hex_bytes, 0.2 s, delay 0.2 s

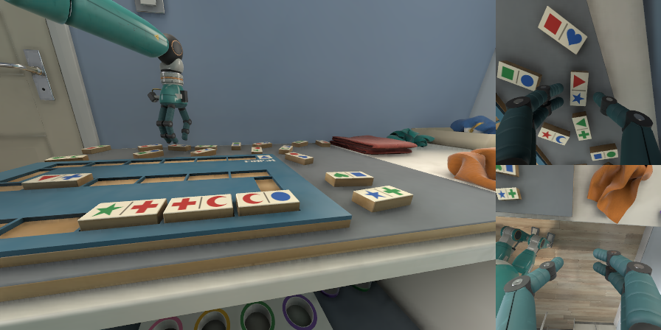R 411 -90 114, 0 100 -1, 96 0 27, 44, tips 0 -31 146, 12 30 146, -12 30 147. L -218 69 521, -1 100 0, 26 1 97, 44, tips 0 31 146, 12 -30 147, -12 -30 147. Base. Head 6 17. Camera 127, 0 30 96, 100 0 0

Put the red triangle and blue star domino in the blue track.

800800800800800800A638008008008008008008008008007FE7FF806800800800A69800800800800800800800800800800800800800800
